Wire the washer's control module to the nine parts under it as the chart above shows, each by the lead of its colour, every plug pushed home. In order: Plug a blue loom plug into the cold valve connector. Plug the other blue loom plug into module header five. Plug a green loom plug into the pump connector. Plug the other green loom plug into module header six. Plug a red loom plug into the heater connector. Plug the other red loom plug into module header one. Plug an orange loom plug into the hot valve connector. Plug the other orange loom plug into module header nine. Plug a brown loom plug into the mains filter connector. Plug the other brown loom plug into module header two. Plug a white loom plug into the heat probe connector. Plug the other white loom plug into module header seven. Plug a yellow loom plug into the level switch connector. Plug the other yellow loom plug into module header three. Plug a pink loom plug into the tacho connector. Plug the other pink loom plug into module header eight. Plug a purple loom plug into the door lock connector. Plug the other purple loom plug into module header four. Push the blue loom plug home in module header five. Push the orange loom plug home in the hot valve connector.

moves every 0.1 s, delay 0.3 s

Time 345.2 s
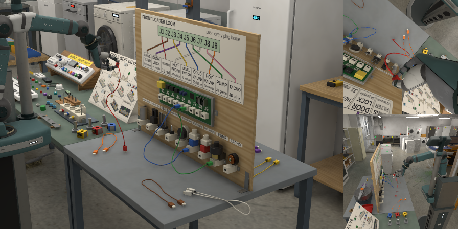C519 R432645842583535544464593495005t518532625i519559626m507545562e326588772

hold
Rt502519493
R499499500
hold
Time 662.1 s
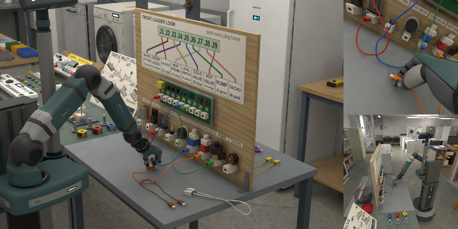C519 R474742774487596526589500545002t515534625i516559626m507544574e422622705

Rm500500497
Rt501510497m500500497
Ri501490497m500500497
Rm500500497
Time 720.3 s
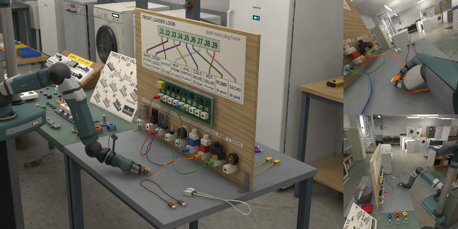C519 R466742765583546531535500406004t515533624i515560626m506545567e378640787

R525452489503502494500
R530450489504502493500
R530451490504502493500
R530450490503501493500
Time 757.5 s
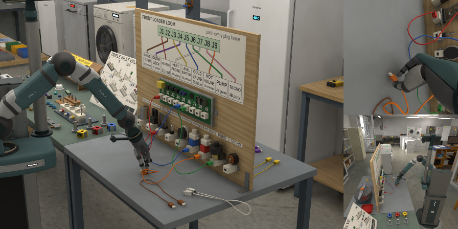C519 R469740764520587455541534585007t515531624i516563625m506544575e393618740

R500502501
R500503500
hold
hold
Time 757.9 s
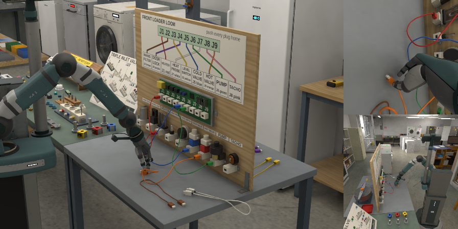C519 R470740766520587455540534585007t515531624i516563625m506544575e394619741

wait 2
R499500499
R499500498
R499500497
R499500497
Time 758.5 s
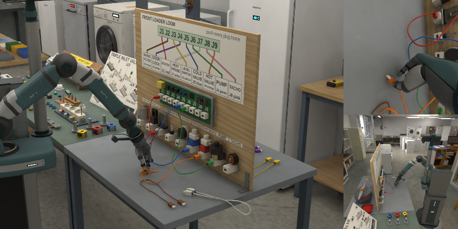C519 R470741766520587455540534585008t515531624i516563625m506544575e394620742

R498500497500501500500
R498500497
R499500497
R499500497
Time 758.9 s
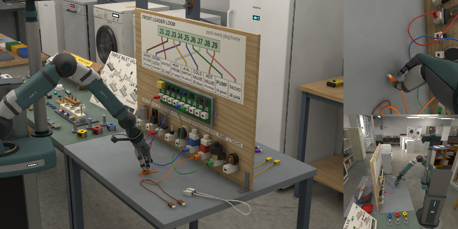C519 R469741764520587455540534585008t515531624i516563625m506544575e394619741

R498500497
hold
R499500499
hold
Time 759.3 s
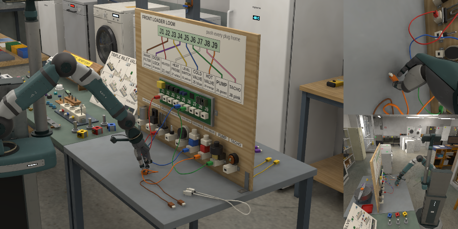C519 R469741763520587455541534584008t515531624i516563625m506544575e394619741

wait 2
R498501499502498491500
R496503499504495482500
R494504498504493478500
R494504498504493477500
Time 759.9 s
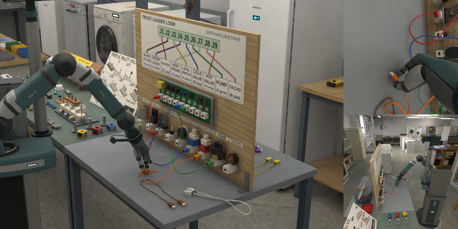C519 R468741763520587455541534584008t515531624i516563625m506544575e394619740

R496504499503494477500
R496504499503495479500
R497503499502497487500
hold
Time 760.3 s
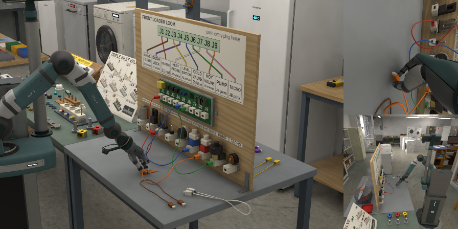C519 R467742762545581461542520589008t515531624i516563625m506544575e392617740

R500500499500500499500
hold
hold
Rt500505500i500495500
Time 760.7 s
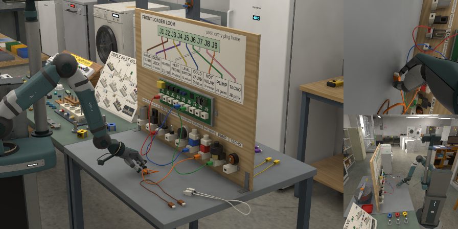C519 R467743762565568467539507592008t515531624i516563625m506544575e394620741

hold
Rt500505500i500495500
Rt500501500i500499500
Rt500504498i501495498m500500499
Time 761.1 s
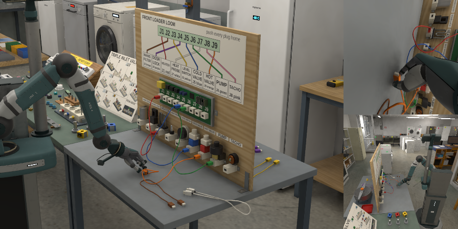C519 R467743762565568467540507592005t515533624i516561626m506544575e394620741

Rt501508497i502491497m500500497
Rt501510496i502489496
Rt501510497m500500497
Rm500500497
Rm500500497
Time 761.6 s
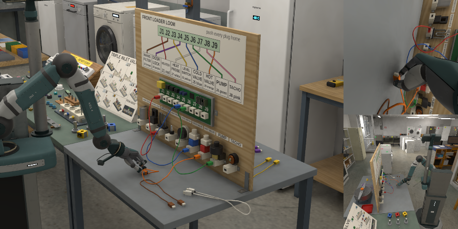C519 R467743762565568467540507592002t515534624i516559625m506544574e394620741

Rm500500497
R500498500t501511496i501489496m500500497
R498492499498499501500t501514495i502486495m500500497
R494484498495497502500m500500497
R490472495492495503500m500500497
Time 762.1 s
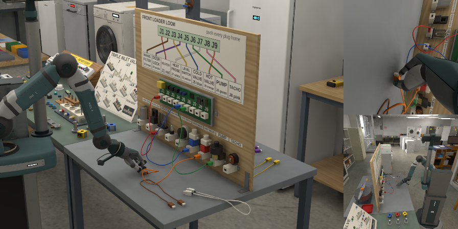C519 R467743762565568467540507592001t515535624i516558625m506544569e394620741

R486463492489493505500t502514496m500500497
R484459489486491507500
R484459486485490508500
R483459484484489508500
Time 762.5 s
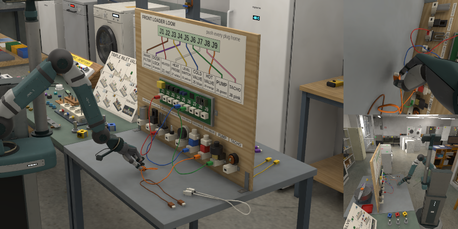C519 R465736761565568465535514592001t515535624i516558625m506544565e389613739

R482459483484488509500
R482460482484487510500
R483460482485487510500
R483460482486487511500
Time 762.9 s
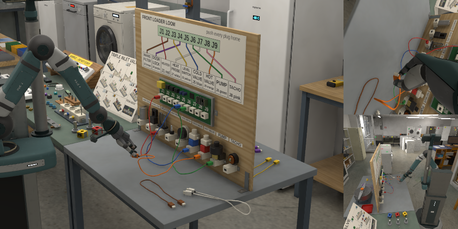C519 R458721757563567461521534592001t515536624i516558625m506544564e373599733

R483459481487487511500
R483459481488486511500
R483460481489486512500
R483460480490486512500
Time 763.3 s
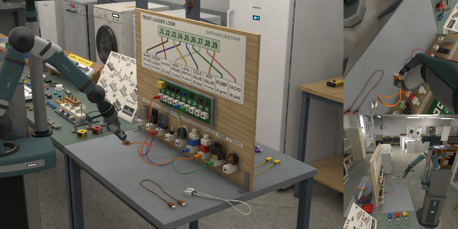C519 R450703750562566458497555583001t515536624i516558625m506544564e357591727

R484460481491486512500
R486464483492487511500
R489471485494490510500
R493480489496493507500
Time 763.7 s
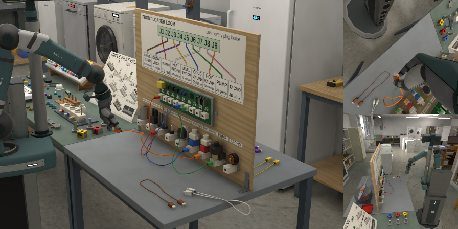C519 R441684742559570460468566568001t515536624i516558625m506544564e346588722

R495487493498496505500
R498493496
R500498498
R500500499500500500500
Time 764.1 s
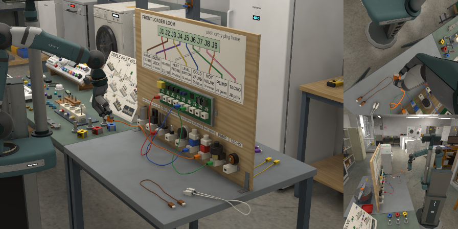C519 R436672737556574463450566556001t515536624i516558625m506544564e342587720

hold
R500500500
R498499500
R492494497499499501500
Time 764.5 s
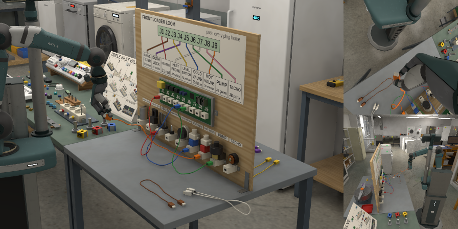C519 R435670736554575463446565554001t515536624i516558625m506544564e341587720

R484489494499497502500
R481487493499497502500
R483489493499498503500
R491494496
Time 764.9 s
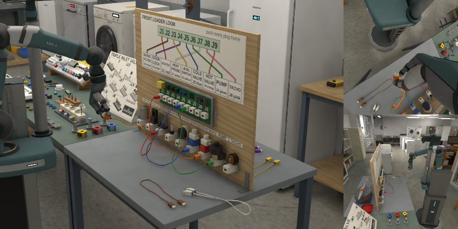C519 R432668735554576464445565553001t515536624i516558625m506544564e340587720

hold
hold
hold
R499499500
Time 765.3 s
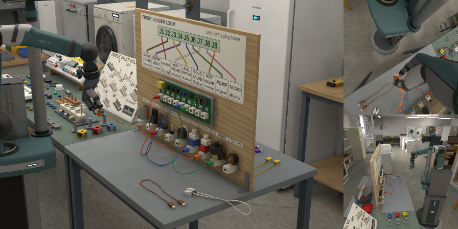C519 R427665733553577464442564551001t515536624i516558625m506544564e334587718

hold
R499499500
R499499499
R498499499
R498499499
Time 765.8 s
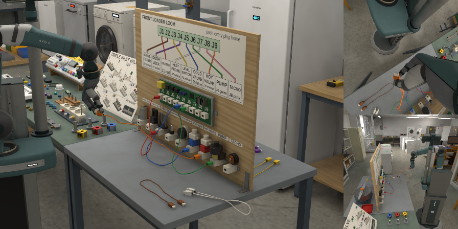C519 R426664733553577464442564551001t515536624i516558625m506544564e334587718

R498499499
R498499499
hold
R498499500
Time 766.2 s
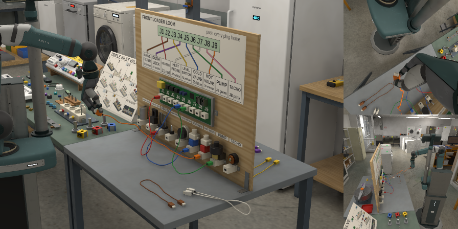C519 R426664733553577464442564551001t515536624i516558625m506544564e333587718

R498498499
hold
R498499499
hold
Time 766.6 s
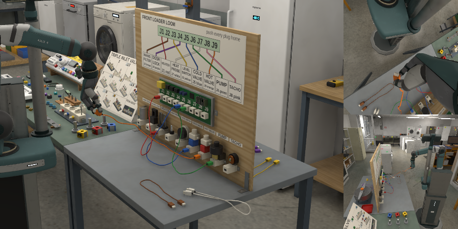C519 R425664732553577464442564551001t515536624i516558625m506544564e332587718

R498499500
R498498499
hold
R498499499
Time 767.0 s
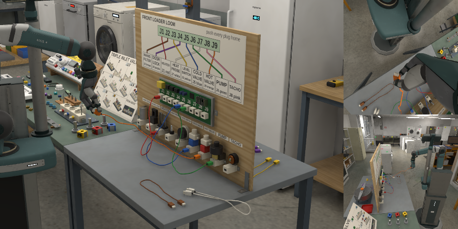C519 R425663732553577464442564551001t515536624i516558625m506544564e332587718

hold
R498499499
R498499499
R498499499
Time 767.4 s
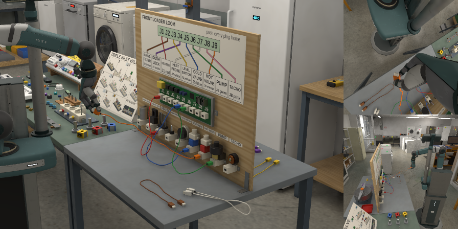C519 R424663732553577464442564551001t515536624i516558625m506544564e331586717

R499499500
hold
hold
hold
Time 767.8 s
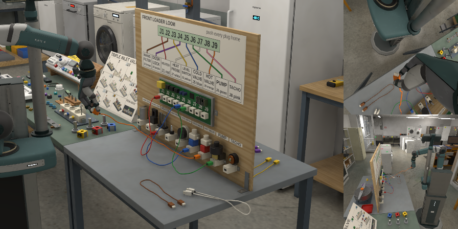C519 R423662731553577464442564551001t515536624i516558625m506544564e330587717

hold
R499499499
R498499499
hold
R499499500
R499499500
R498498499
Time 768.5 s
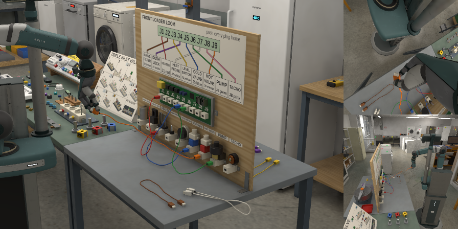C519 R423662731553577464442564551001t515536624i516558625m506544564e330587717

hold
R498499500
R499499500t503514495m500501499
R499499499
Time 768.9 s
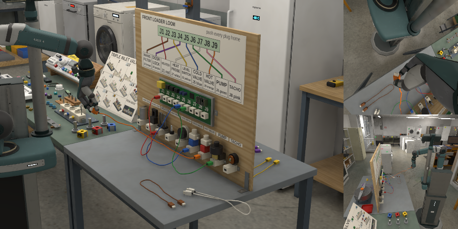C519 R422662731553577464442564551001t515536624i516558625m506544564e329587717

R498499499
hold
R499499500
R499499500
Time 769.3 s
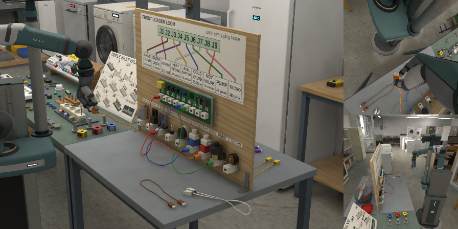C519 R422661731553577464442564551001t516536624i516558625m506545563e328587717

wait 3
R508510503500502500500
R517520506500506501500
R524527509500508501500
R527530511500510501500
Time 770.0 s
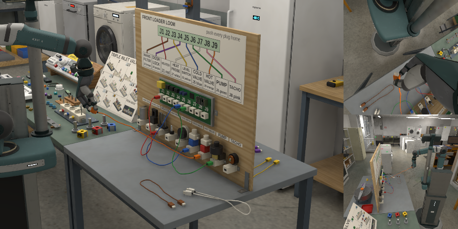C519 R421661731553577464442564551001t516536624i516558625m506545563e328587717

R525532512500512502500
R524534514500515502500
R521536516500519502500
R517536518500523503500
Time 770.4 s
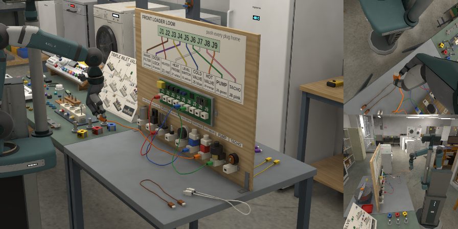C519 R429670733548578460446563556001t516536624i516558625m506545563e341587720

R512534518499526503500
R509532518499527503500
R507531517498528503500
R506531516498528503500
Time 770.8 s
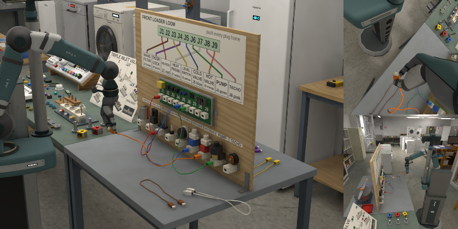C519 R438685739533580449459561568001t516536624i516558625m506545563e360592726

R507531516497527503500
R507530515497527503500
R507530514497528502500
R508529513496528502500
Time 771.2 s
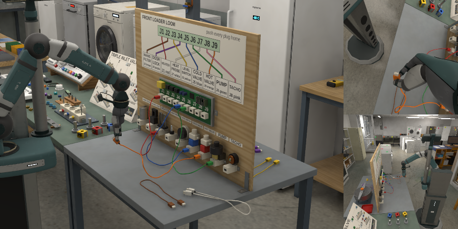C519 R442701747501579439490561579001t516536624i516558625m506545563e374600732

R509527513496528502500
R509526512495528502500
R509525511495527502500
R510524510495527501500
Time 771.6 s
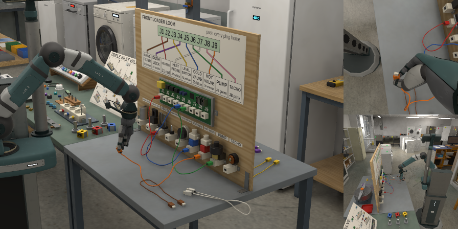C519 R444714754472575440519566573001t516536624i516558625m506545563e386609737

R511524509495527501500
R510524509494527501500
R510523509494527501500
R509521508494526501500
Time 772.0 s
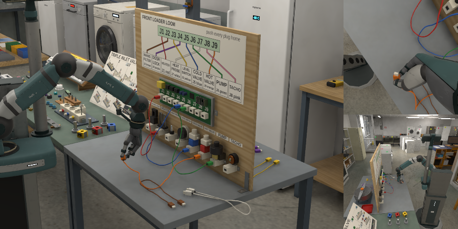C519 R447725759446569452544572554001t516536624i516558625m506545563e395621741

R507517506495520501500
R504512504497513500500t501514495
R502506502
R500501501500502500500
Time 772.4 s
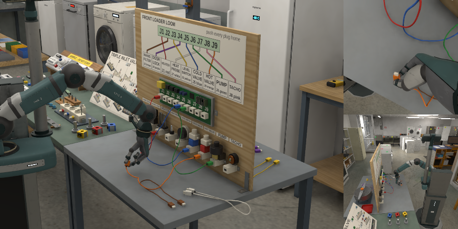C519 R451734763430565469558576529001t516536624i516558625m506545563e402632743

hold
R500500500500500500500
R500500500t501512496i502487495
R502503505500499500500t501509497i502490496
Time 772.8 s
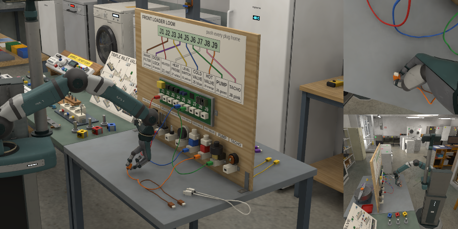C519 R452738765425563478561578516001t515536624i516558625m506545563e404636743

R504506510500498500500t501507498i501492497
R504508512500498500500t501506498i501493498
R504507511500498500500t501505499i501494499
R502504506i501495499m500499501
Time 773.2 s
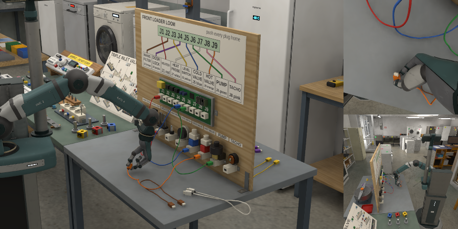C519 R453739767426563477561578516001t515535624i516558625m506545563e404637744

Rt501504499m500499502
R500500500i500496499m500499503
Rt501504499
Rt500503499i500497499
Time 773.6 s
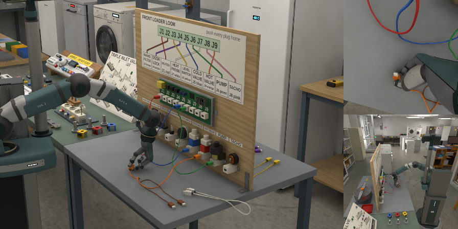C519 R454741770426563476560578518002t515535624i516559626m506545563e405641746

Rt500501500i500499500m500500499
R500499499t500499500i500501500
Rt500497500i500503500
Rt500495500i500505500
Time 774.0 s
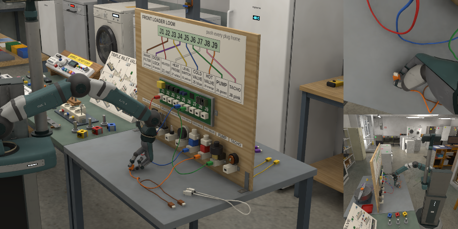C519 R454742770426563476560578518002t515535624i516559626m507544565e405642746

hold
Ri500503500
Ri500503500
Ri499504500
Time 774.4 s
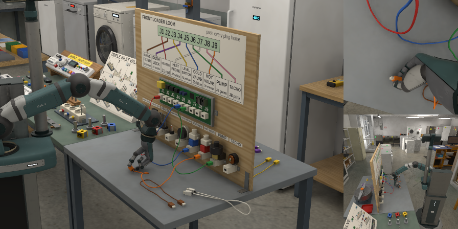C519 R454741770426563476560578518006t515532624i516561626m507544564e405641746

R500499500
hold
R500498500i499504501
R499498500i500503501
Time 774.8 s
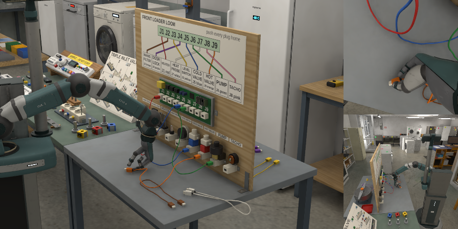C519 R454741770426563476560578518009t515529624i516563625m507544564e405641746

R499498500
R500498500
R500498500i500499500m500500502
Rm500501504
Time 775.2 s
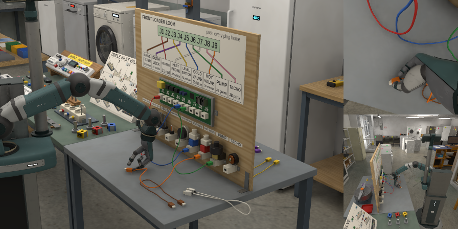C519 R454740770426563476560578518011t515529624i515566626m507544564e405641746

Ri500498499m500500504
Rm500497505
R500498500t500501500i500497499m500499507
R499488500501497498500t500504499i500495499m500500504
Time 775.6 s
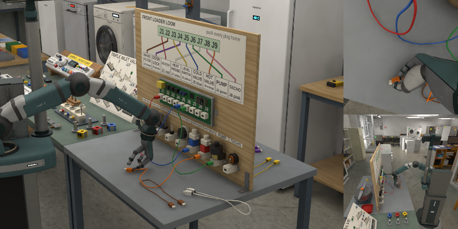C519 R454740770426563476560578518011t515529624i515566626m507544567e405640746

R499479501503493496500t500502500i500498500m500502503
R497483502506485493500t500503499i500498499m500501500
R496492502508478489500t500498500i500502500m499500501
R496497502508476487500t500502500i500498500m499500500
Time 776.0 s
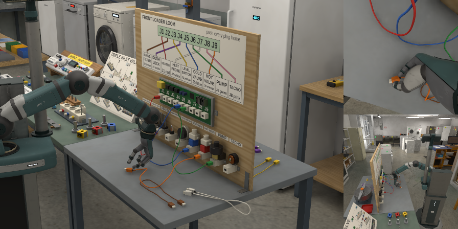C519 R454737770428564474561576521007t515531624i516562625m507543573e404638746

R495498502507475487500t500502500m500500498
R495499502506475486500m500500497
R495500501505475485500t500498501i500502501m500500501
R494500501504475485500
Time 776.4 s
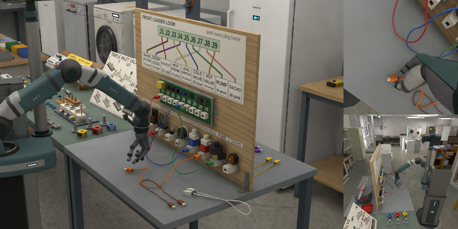C519 R454734771450578462562562548006t515532624i516562625m506544573e397626745

R494500501503475485500
R494500501502476484500t500499500
R494500501501476483500
R494501500500476483500
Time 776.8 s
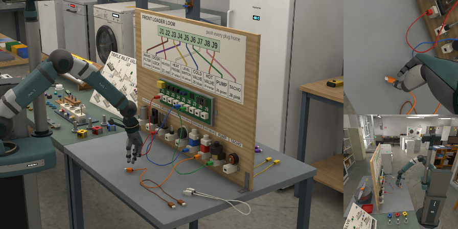C519 R453734771481587456552548571006t515532625i516562626m506543573e390617744

R494501500498477483500
R495502500498478482500
R495505500497480482500
R497510500498487488500
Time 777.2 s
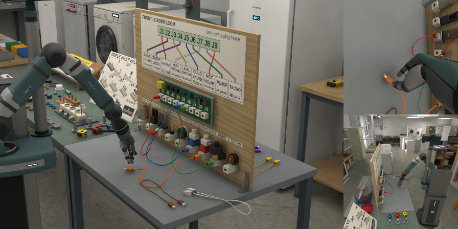C519 R452734771524587457531536588008t515531625i516563626m506544574e384610743

R499515500499494495500
R500511500
R500504500500500500500
hold
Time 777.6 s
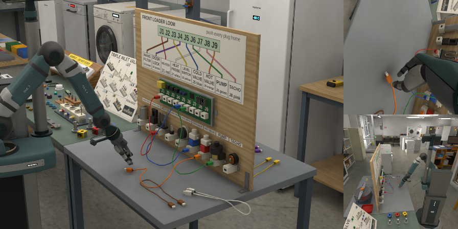C519 R451736772550578462517534593008t515531625i516563626m506544574e382609744

hold
R499501501500501501500
R498502501
R498502501500501501500
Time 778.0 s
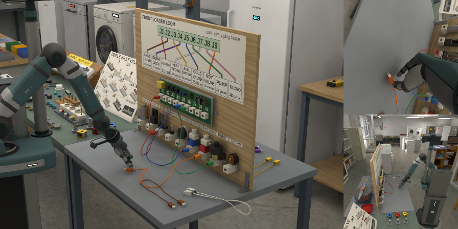C519 R451739772552577463516534593008t515531625i516563626m506544574e384610744

R499502500
R500501500
hold
hold
